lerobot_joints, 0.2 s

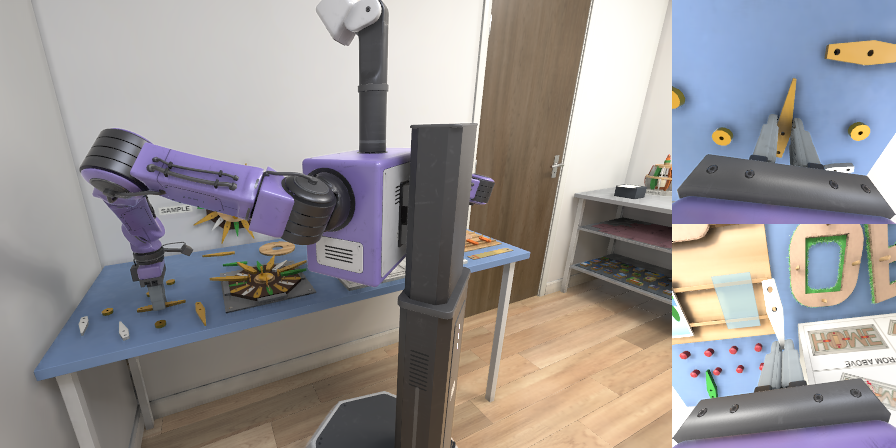R joints 109 140 78 112 -62 -118 45, 164 -630 68, 1 1 -100, 53 85 2, 5. L joints 116 37 35 90 -46 -64 104, 545 274 14, 0 0 -100, -80 61 0, 21. Torso joints 627. Base. Camera -257 673 455, 50 -82 -29, -86 -51 -2
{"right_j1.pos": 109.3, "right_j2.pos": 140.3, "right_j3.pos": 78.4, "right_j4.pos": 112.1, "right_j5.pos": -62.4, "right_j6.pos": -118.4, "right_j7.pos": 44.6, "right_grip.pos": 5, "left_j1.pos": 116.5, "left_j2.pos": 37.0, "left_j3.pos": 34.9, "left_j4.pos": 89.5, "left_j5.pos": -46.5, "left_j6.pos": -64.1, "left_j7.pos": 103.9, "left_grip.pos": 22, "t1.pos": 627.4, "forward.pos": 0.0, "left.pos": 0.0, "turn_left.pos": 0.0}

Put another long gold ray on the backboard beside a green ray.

{"right_j1.pos": 107.0, "right_j2.pos": 139.8, "right_j3.pos": 76.3, "right_j4.pos": 124.3, "right_j5.pos": -61.6, "right_j6.pos": -116.5, "right_j7.pos": 52.5, "right_grip.pos": 0, "left_j1.pos": 119.4, "left_j2.pos": 37.8, "left_j3.pos": 35.0, "left_j4.pos": 90.7, "left_j5.pos": -44.8, "left_j6.pos": -66.8, "left_j7.pos": 104.4, "left_grip.pos": 0, "t1.pos": 626.8, "forward.pos": 0.1, "left.pos": 0.0, "turn_left.pos": 0.0}
